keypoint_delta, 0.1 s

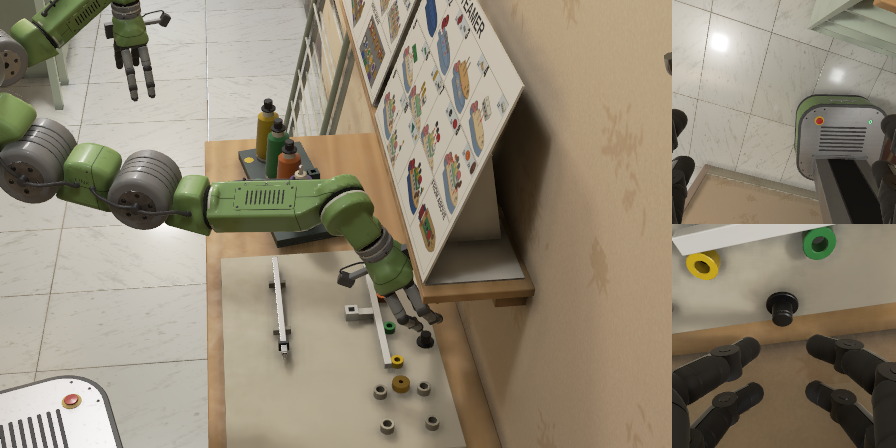R 163 1063 1140, 56 83 -3, 5 0 100, 31, tips 18 -23 147, 18 23 147, -18 23 147, -18 -23 146. L -423 1016 1822, 0 100 0, 38 0 -92, 126, tips 18 74 147, 18 -74 147, -18 -74 147, -18 74 147. Base. Camera 1144, 1 61 79, 100 -1 0

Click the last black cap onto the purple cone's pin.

R504511499500500497501500506t500500500i500501500m500499499r500500500 L500500500 B500500500
